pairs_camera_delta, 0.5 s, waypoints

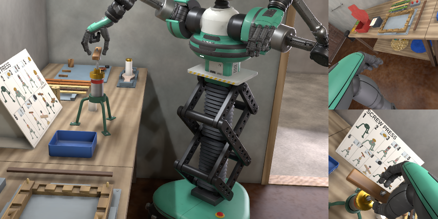R -261 -224 1585, -5 94 34, -99 -1 -12, 40, tips 15 19 124, 24 74 125, 6 74 125, -10 41 62, -22 40 55. L 308 -195 1343, -6 93 35, 65 -23 73, 96, tips 15 12 123, 21 -106 124, 4 -106 125, -13 -107 122, -28 -104 102. Base. Camera 1472, 5 -93 -35

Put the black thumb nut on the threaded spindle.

R: position x=+0 y=-18 z=-4 grip=+1 thumb thumb_x=+0 thumb_y=+0 thumb_z=+0 index index_x=+0 index_y=+0 index_z=+0 middle middle_x=+0 middle_y=+1 middle_z=+0 ring ring_x=+0 ring_y=+0 ring_z=+4 little little_x=+1 little_y=-1 little_z=+4 | L: position x=+0 y=+0 z=+0 | base forward=+0 left=+0 turn_left=+0.0
